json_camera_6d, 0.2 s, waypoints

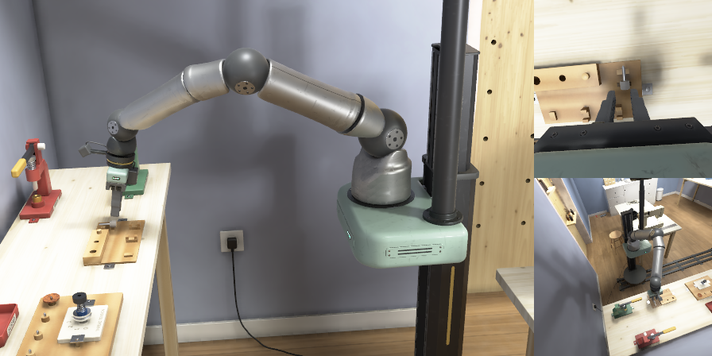R -379 77 1790, -15 92 37, -6 -38 92, 24. Base. Camera 794, -4 -92 -38
{"arm": {"position": [-0.379, 0.077, 1.790], "rotation": [-0.986, -0.120, -0.112, -0.059, -0.378, 0.924], "gripper": 0.024}, "base": [0.000, 0.000, 0.000]}

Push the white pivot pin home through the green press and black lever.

{"arm": {"position": [-0.381, 0.091, 1.799], "rotation": [-0.987, -0.120, -0.111, -0.058, -0.378, 0.924], "gripper": 0.024}, "base": [0.000, 0.000, 0.000]}
